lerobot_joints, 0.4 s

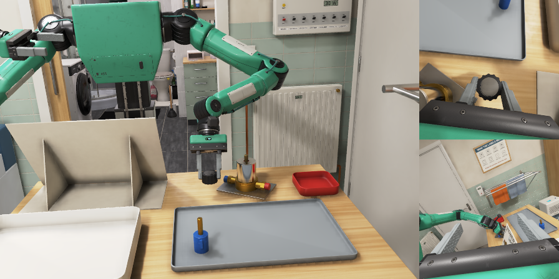R joints 41 39 -19 112 -66 60 -24, 559 -124 472, 13 99 -7, 96 -14 -23, 110. L joints 43 54 -65 107 -144 60 51, 615 288 73, 53 -6 -84, -11 -99 0, 44. Torso joints 770. Base. Camera 1676 221 551, -94 6 -32, 8 100 -4
{"right_j1.pos": 41.2, "right_j2.pos": 38.5, "right_j3.pos": -19.0, "right_j4.pos": 111.9, "right_j5.pos": -66.3, "right_j6.pos": 60.4, "right_j7.pos": -24.4, "right_grip.pos": 100, "left_j1.pos": 42.7, "left_j2.pos": 54.2, "left_j3.pos": -65.2, "left_j4.pos": 107.2, "left_j5.pos": -144.2, "left_j6.pos": 60.3, "left_j7.pos": 50.6, "left_grip.pos": 40, "t1.pos": 770.2, "forward.pos": 0.0, "left.pos": 0.0, "turn_left.pos": 0.0}

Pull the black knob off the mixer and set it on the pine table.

{"right_j1.pos": 41.1, "right_j2.pos": 38.5, "right_j3.pos": -19.0, "right_j4.pos": 112.0, "right_j5.pos": -66.3, "right_j6.pos": 60.4, "right_j7.pos": -24.4, "right_grip.pos": 100, "left_j1.pos": 40.6, "left_j2.pos": 50.7, "left_j3.pos": -67.0, "left_j4.pos": 101.9, "left_j5.pos": -146.7, "left_j6.pos": 55.6, "left_j7.pos": 48.2, "left_grip.pos": 31, "t1.pos": 770.7, "forward.pos": 0.0, "left.pos": 0.0, "turn_left.pos": 0.0}
